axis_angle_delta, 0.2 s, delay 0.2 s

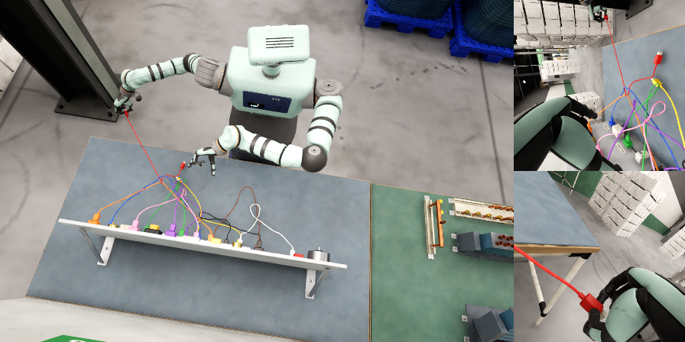R 83 -687 23, 15 8 -99, 49 -87 0, 2, tips 16 28 91, 16 48 92, 5 38 53. L 398 -209 251, 69 -13 -71, 18 98 0, 60, tips 13 10 103, 13 -89 104, 5 -37 62. Base. Camera 764 1 1290, -36 0 -93, -15 99 6

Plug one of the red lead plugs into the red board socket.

right position: -1.1 -0.4 0.1; rotation: -0.07 0.34 -0.94 0.2; gripper: 0.0; thumb: 0.3 2.6 -2.0; index: 0.6 -2.4 -2.2; middle: 0.0 0.0 0.0
left position: 0.0 0.0 0.0; gripper: 6.1; thumb: 0.0 0.0 0.1; index: 0.0 0.0 0.0; middle: 0.0 0.0 0.0
base: 0.0 0.0 0.0
